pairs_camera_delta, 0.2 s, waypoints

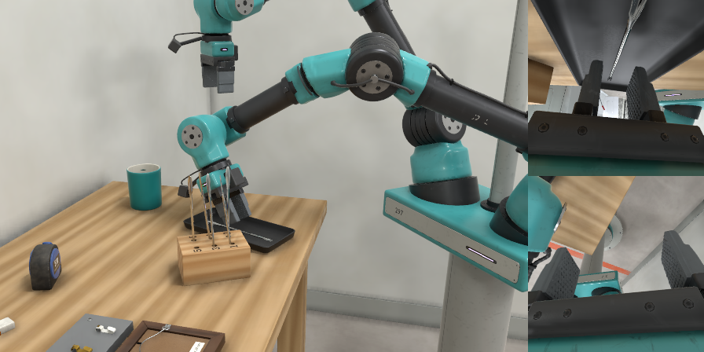R -112 -220 1278, 0 95 31, -42 -28 86, 94. L -58 85 1128, 40 92 -1, 58 -25 77, 30. Camera 464, 0 -95 -31

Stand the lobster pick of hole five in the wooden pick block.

R: position x=+0 y=+0 z=+0 | L: position x=+1 y=+1 z=-1 rotation rx=+0.1 ry=+0.1 rz=+0.1
